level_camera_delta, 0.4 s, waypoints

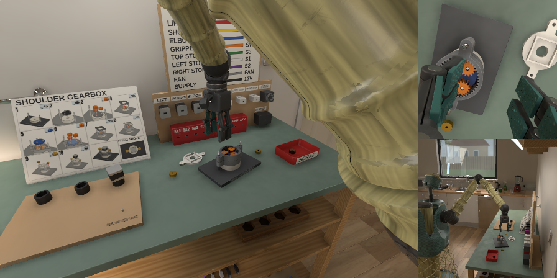R 20 305 622, 0 100 0, -63 0 78, 62. Camera 1263, -2 47 88, 100 3 0

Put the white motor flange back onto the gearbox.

R418510535500501501500
